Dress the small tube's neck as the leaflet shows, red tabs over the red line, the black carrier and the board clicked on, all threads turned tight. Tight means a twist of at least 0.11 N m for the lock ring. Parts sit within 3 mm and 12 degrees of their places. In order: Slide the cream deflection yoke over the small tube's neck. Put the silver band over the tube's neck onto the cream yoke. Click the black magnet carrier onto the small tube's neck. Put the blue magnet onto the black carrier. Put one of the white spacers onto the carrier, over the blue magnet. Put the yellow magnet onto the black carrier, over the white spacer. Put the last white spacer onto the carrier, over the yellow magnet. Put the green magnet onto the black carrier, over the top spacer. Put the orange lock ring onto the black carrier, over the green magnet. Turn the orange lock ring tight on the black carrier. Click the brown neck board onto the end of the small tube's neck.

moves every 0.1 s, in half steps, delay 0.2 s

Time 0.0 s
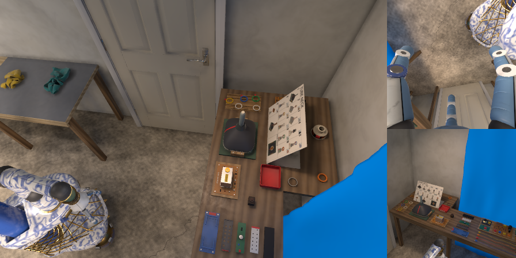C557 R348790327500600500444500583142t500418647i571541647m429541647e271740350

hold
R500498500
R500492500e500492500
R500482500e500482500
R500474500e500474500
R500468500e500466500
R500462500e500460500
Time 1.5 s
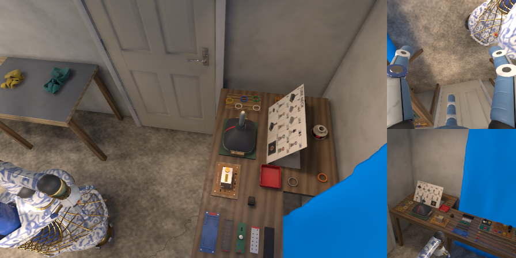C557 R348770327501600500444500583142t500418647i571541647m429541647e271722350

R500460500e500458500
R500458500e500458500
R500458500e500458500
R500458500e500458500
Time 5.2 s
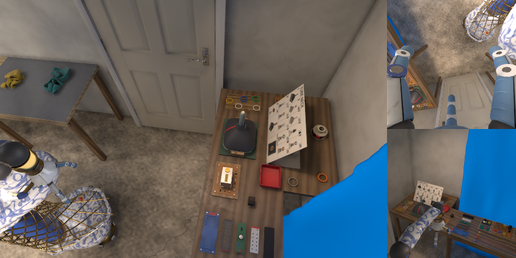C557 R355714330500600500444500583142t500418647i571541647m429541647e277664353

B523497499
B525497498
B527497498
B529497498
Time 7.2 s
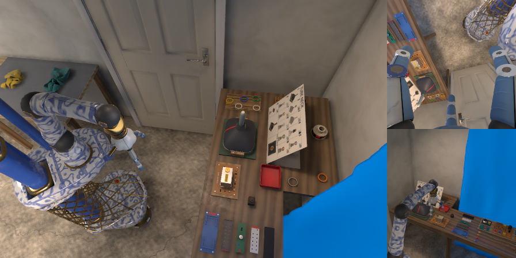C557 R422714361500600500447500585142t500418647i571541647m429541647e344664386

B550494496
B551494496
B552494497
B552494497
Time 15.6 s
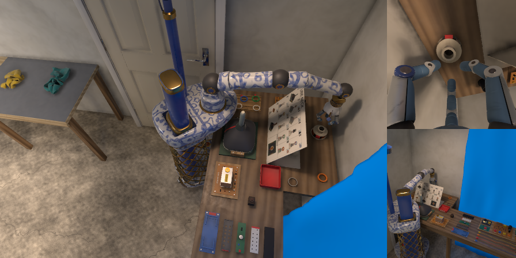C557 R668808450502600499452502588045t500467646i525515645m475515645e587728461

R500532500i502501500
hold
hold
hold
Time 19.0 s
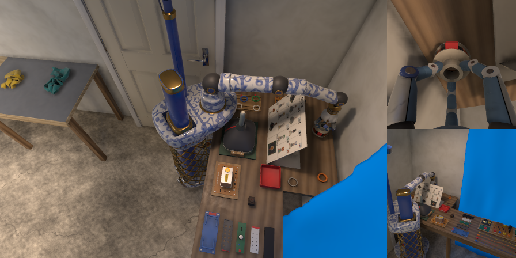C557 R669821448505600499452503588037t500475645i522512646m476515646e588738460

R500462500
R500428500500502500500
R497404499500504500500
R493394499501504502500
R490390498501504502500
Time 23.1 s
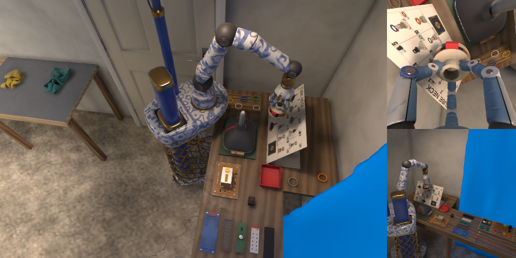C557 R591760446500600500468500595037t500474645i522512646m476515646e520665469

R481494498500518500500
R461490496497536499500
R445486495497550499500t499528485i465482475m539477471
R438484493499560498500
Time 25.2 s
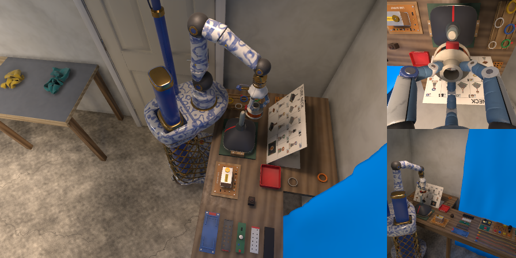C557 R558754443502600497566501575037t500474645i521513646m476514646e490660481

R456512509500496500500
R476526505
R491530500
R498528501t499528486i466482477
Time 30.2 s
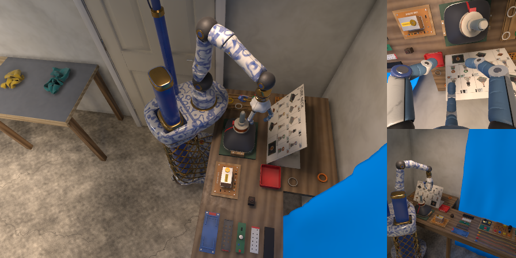C557 R558749417501600499577500564060t500462646i532519646m467519646e503661472

R548544408499516498500
R551550410499518498500
R554556416497518497500
R554562420497516497500
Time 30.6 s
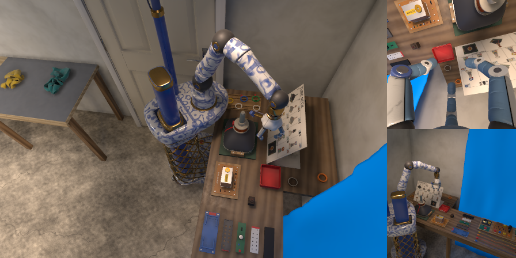C557 R568755397501600499583499555060t500462646i532519646m467519646e519668457

R554566427499514498500
R560570433499514498500
R563574440498514496500
R562580448498514496500
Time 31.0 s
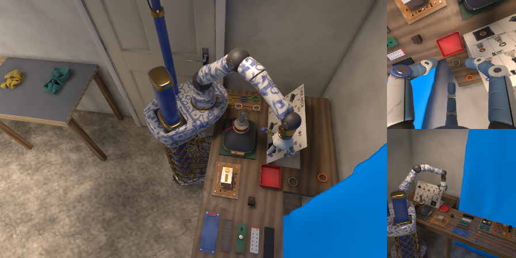C557 R580768380501600499589499545060t500462646i532519646m467519646e533681443

R559586460499512498500
R557592472497510499500
R557598485497508497500
R554602497498506496500
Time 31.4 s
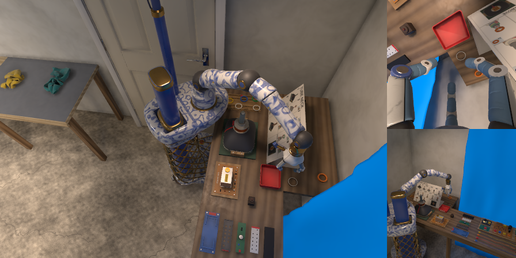C557 R593784369501600499593499536060t500462646i532519646m467519646e544700431

R549602506499506498500
R547604511499506498500
R542602516
R537598518499502498500
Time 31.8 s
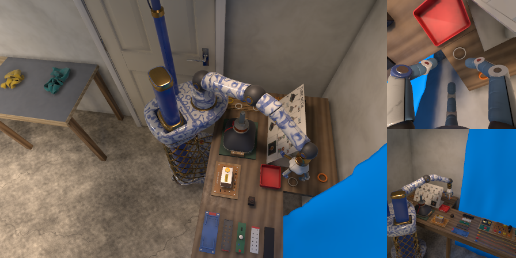C557 R604805367502600498595499531060t500462646i532519646m467519646e552719427

R526582514499502498500
R515560509
R506534504
hold
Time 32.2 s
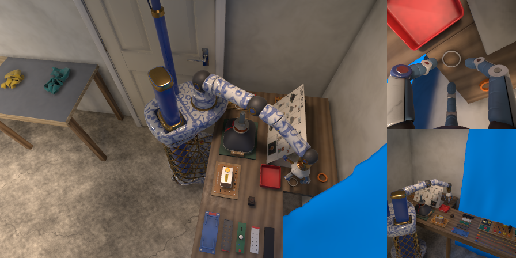C557 R612825370502600498596499530060t500462646i532519646m467519646e556736426

hold
hold
hold
R499512498
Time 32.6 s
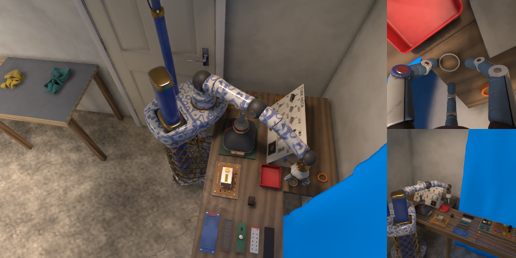C557 R613829371503600498596498529060t500462646i532519646m467519646e557740426

R498524496498502501500
R498532495
R500532496499500498500
R498532496
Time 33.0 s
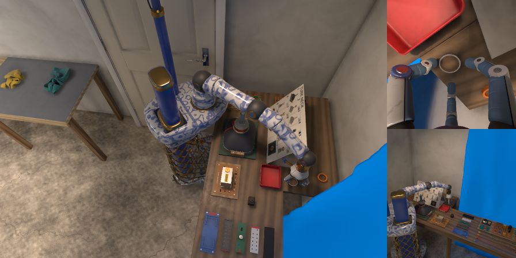C557 R612832370502600498596498529060t500462646i532519646m467519646e556743426

R499526498
R500516500
hold
hold
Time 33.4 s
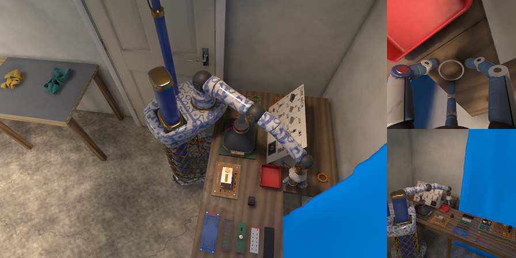C557 R612838370503600497596498529060t500462646i532519646m467519646e556749425

Rt500502500i498499500m502499500
Rt500504500i496498500m504497500
hold
Rt500504500i496498500m504498500
Rt500504500i496498500m504498500
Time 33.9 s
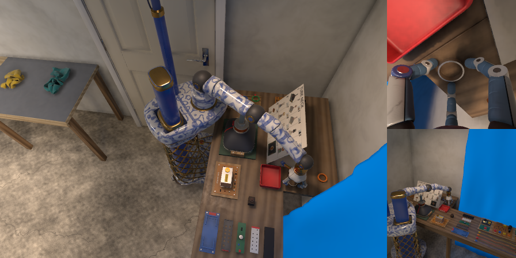C557 R612839370503600497596498529057t500463646i531518646m469518646e556750425

Rm504498500
Rt500499500i496498500m501499500
Rt500505499i493496498m507495498
Rt500518494i478487490m522487490
Rt500530487i467481479m535480479
R500498500t500531485i464479476m537479475
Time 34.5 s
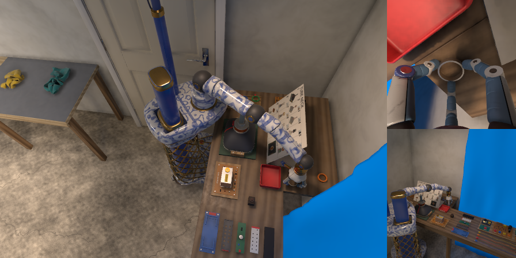C557 R612839370503600497596498529048t500467646i526515646m472516647e556750425

R500486500i465480477
R500472500
R500464500m536478476
R500466500
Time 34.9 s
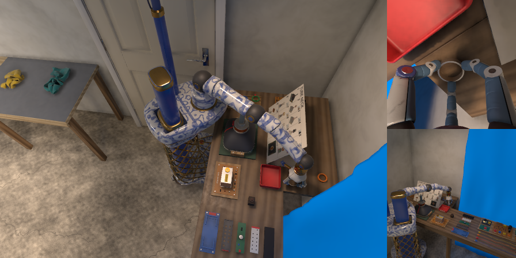C557 R612838370503600497596498529043t500470646i525514645m474515646e556748425

R500478500
hold
hold
hold
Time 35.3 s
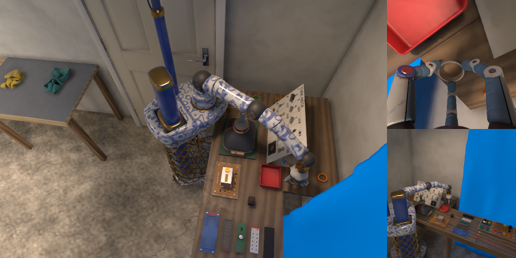C557 R612832370503600497596498529043t500470646i525514645m474516646e556742426

R488470497
R473440493501500502500
R460416494
R455408494
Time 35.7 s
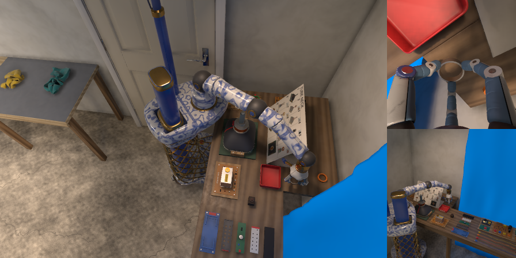C557 R611827369503600497596498529043t500470646i525514645m474516646e556739426

R452402496502500504500
R451400498
R451402503
R449404508502500504500
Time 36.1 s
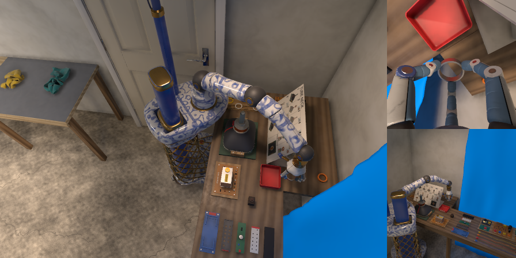C557 R601808368502600498596499529043t500470646i525514645m474516646e552718427

R446406516
R443408524502500504500
R442410531m535477476
R444414537503500503500
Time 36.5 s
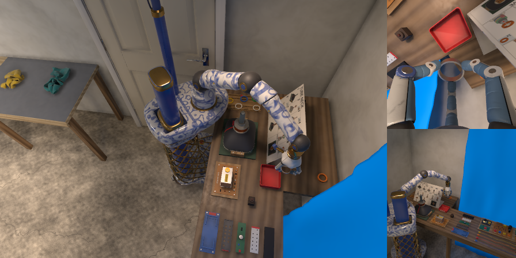C557 R590787370501600498596500528043t500470646i525514645m474516646e544699432

R447416547
R448420555502498505500
R450426565
R454434572
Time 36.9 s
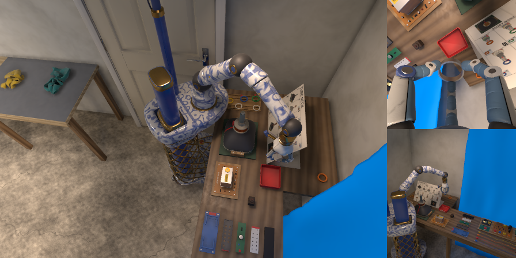C557 R577769379500600499596500528043t500470646i524515645m474515646e534683441

R453442579504500505500
R453450585504498505500
R458464590502498505500
R457478594
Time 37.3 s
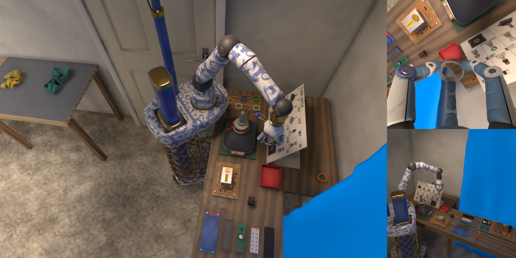C557 R567756395498600500596502529043t500470646i524515645m474515646e522670455

R458498596504500505500
R460516595
R460528595
R461532597
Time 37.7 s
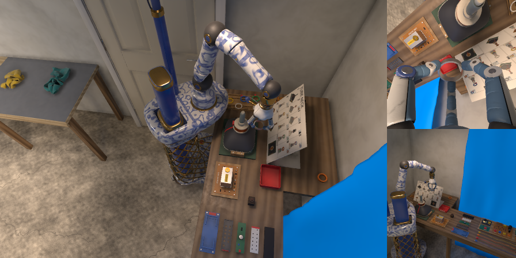C557 R558753415496600501595503530043t500470646i524515645m474515646e509662468

R461532597502500504500
R462534590
R471536571
R480538549
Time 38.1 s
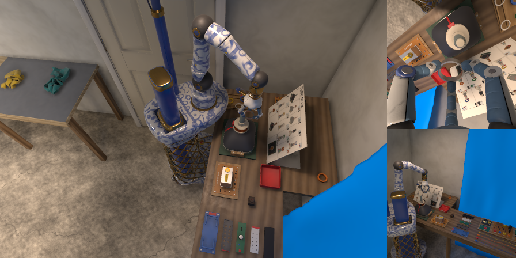C557 R549760436495600502595504530043t500470646i524515645m474515646e496660477

R491550524
R497564508i466479478
R501570502
R500568500
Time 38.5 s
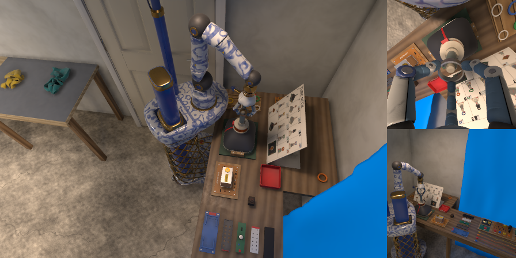C557 R546771445494600502595505530043t500470646i524515645m474515646e493660479

R500564500
R500554500
R500532500
R500510500
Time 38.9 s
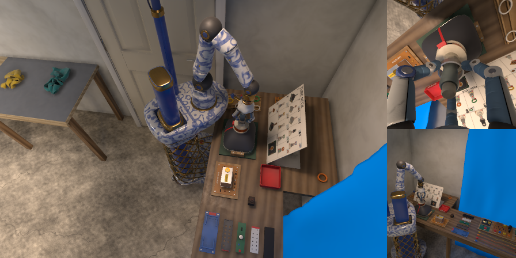C557 R546785445494600502595505530043t500470646i525514645m474515646e504661474

hold
hold
hold
R500502500
R500506500
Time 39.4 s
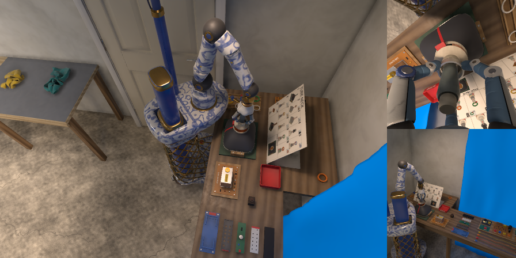C557 R546788445494600502595505530043t500470646i525514645m474515646e508662472

R501508497502498499500
hold
R500502500
R497502503
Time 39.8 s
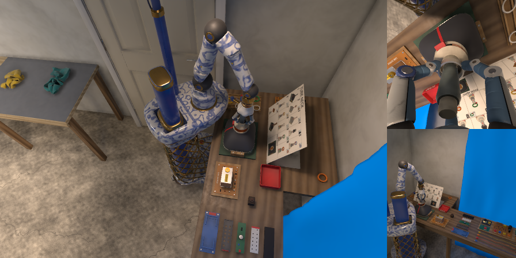C557 R546789445495600503595504531043t500470646i525514645m474515646e509662472

R497502503
R498502501
R500504500
R500506500497500497500
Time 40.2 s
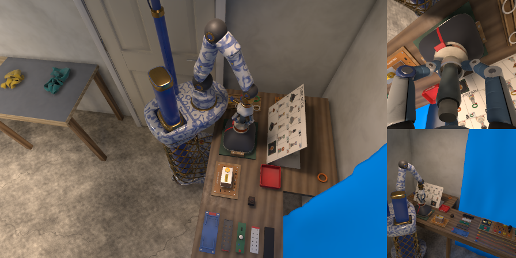C557 R546790445495600503595504531043t500470646i525514645m474515646e509662471

R500508500
R500500500500500500500
hold
hold
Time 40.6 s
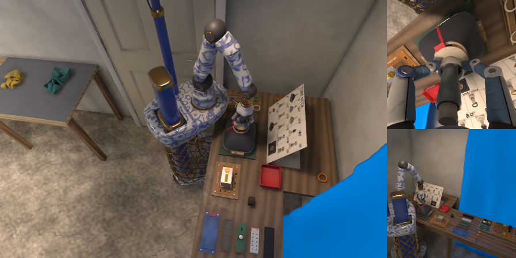C557 R546790445496600501595504531043t500470645i525514646m475515645e509662472

R500500500m534476477
hold
hold
R500494500499500498500
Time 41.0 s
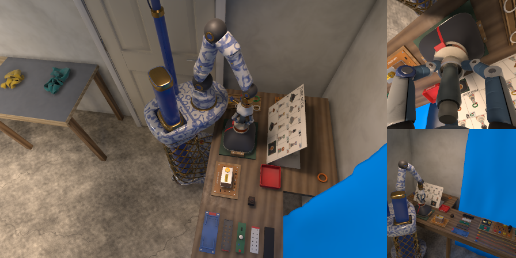C557 R546790445495600502595504530043t500470646i525514645m474515645e509662472

R500488500
R500490500
hold
hold
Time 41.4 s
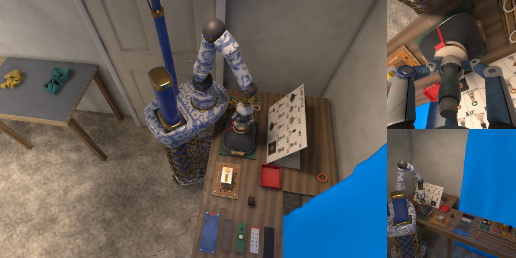C557 R546788445496600501595503530043t500470646i525514645m474515645e507661473

hold
hold
R502502499503500501500
R501504497
R501504497503500501500
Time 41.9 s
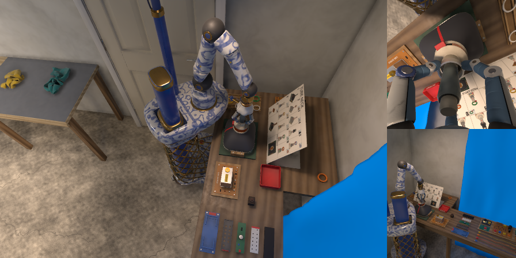C557 R546788445496600501595503530043t500470646i525514645m474515645e507661473

R499504498
R500504500501500502500
R500504500
R498502501
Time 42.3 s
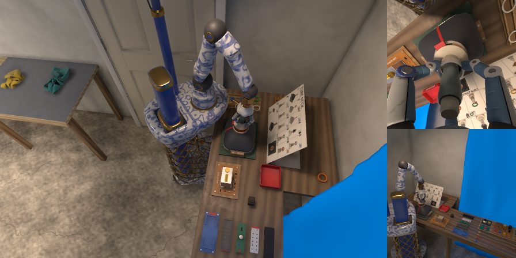C557 R546789445495600503595503530043t500470646i525514645m474515645e509662472

R496502502
R496502502
R499504503
R500504500499500498500
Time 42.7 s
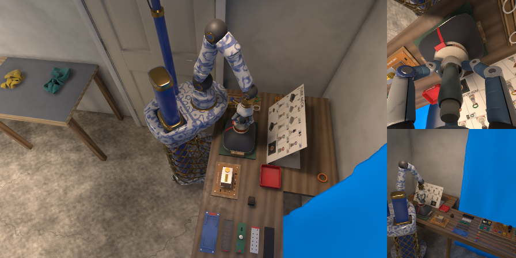C557 R545790445495600503595504530043t500470646i525514645m474515645e510662471

R502504499498500496500
R500506500496500495500
R498508501496500495500
R498510501498500495500
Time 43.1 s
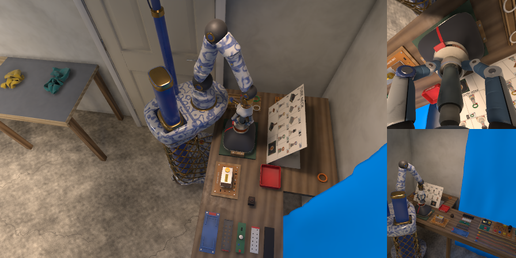C557 R546791445496600502595503530043t500469646i525514645m474515645e510662471

R500510500498500495500t500523490i474483485m527481484
Rt500508497i490494496m510493496
Rt500499500i500501500m500500501
R500500500i501501500m499501500
